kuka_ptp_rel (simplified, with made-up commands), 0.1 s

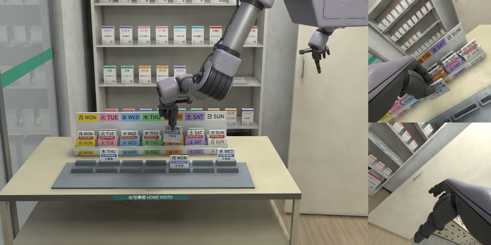R joints 65 13 7 124 25 -123, 768 -443 308, 25 -39 -89, 82 -40 41, 96, tips 15 -12 123, 26 105 124, 5 106 125, -16 106 122, -40 102 103. L joints -11 27 93 43 -40 -22, 435 399 156, 12 -3 -99, -95 27 -13, 0, tips 15 -39 125, 21 -54 126, 5 -54 125, -12 -41 57, -27 -39 53. Torso joints 805. Base. Camera -1211 823 700, 92 -26 -30, -27 -96 0

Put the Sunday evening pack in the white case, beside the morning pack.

R: PTP_REL {A1 -0.05, A2 0.02, A3 0.12, A4 0.13, A5 0.02, A6 -0.14}
L: PTP_REL {A1 1.39, A2 -3.64, A3 1.21, A4 -4.30, A5 -2.54, A6 1.01}
L: GRIP(0.0)
